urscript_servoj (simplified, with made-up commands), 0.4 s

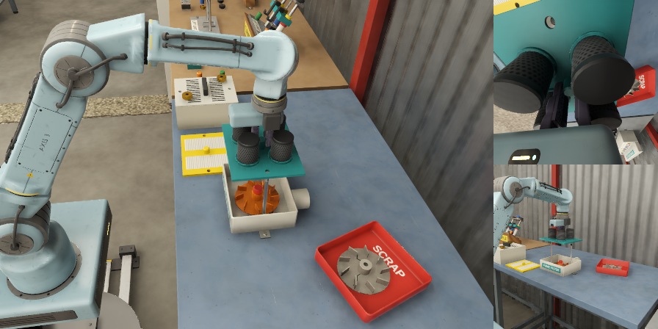R joints -8 25 -6 75 -26 96 63, 589 41 195, -1 1 -100, 100 1 -1, 17. Torso joints 393. Base. Camera 437 -581 715, 13 72 -68, 99 -15 3
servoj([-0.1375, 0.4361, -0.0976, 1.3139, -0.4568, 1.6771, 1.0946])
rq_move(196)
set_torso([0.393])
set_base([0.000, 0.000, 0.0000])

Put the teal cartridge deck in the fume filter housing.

servoj([-0.1205, 0.4411, -0.0702, 1.3728, -0.4325, 1.5921, 1.1401])
rq_move(255)
set_torso([0.394])
